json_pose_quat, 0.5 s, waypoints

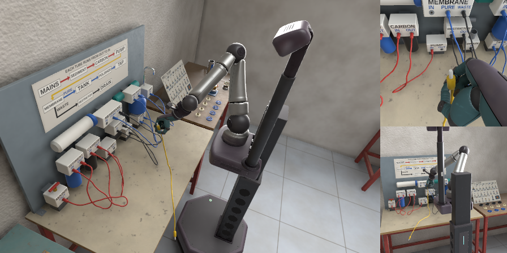R 416 189 340, 3 50 -86, 89 -41 -21, 0, tips 17 44 104, 19 52 107, 7 45 63, -10 43 56, -22 42 51. Base. Camera 44 1063 1161, 19 -76 -62, -93 -35 14
{"arm": {"position": [0.416, 0.189, 0.340], "rotation": [0.216, -0.828, -0.497, -0.148], "gripper": 0.000, "thumb": [0.017, 0.044, 0.104], "index": [0.019, 0.052, 0.107], "middle": [0.007, 0.045, 0.063], "ring": [-0.010, 0.043, 0.056], "little": [-0.022, 0.042, 0.051]}, "base": [0.000, 0.000, 0.000]}

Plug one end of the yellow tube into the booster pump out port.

{"arm": {"position": [0.407, 0.090, 0.296], "rotation": [0.221, -0.922, -0.270, -0.169], "thumb": [0.023, 0.070, 0.079], "index": [0.027, 0.023, 0.080], "ring": [-0.010, 0.042, 0.056], "little": [-0.021, 0.042, 0.051]}}
